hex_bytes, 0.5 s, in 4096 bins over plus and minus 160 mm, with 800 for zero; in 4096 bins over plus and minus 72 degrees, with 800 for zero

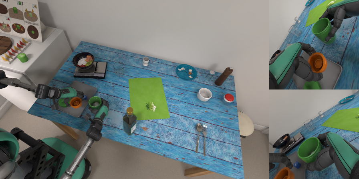R -211 832 436, -55 41 73, 79 -3 62, 65, tips 16 3 125, 21 83 125, 4 84 125, -13 85 121, -28 88 110. L -341 828 444, 1 100 1, -82 1 -57, 67, tips 15 -6 124, 24 -88 125, 6 -89 125, -9 -40 60, -21 -40 54. Base. Camera 923, 3 84 55, 100 -3 0

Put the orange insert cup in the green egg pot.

80080080080080080079B7F47FF7F5800800800800800800800800800800800800A7A5384817F77FC70B73B8008008008008008008008008007FB7FB7E17F97F97E7800800800
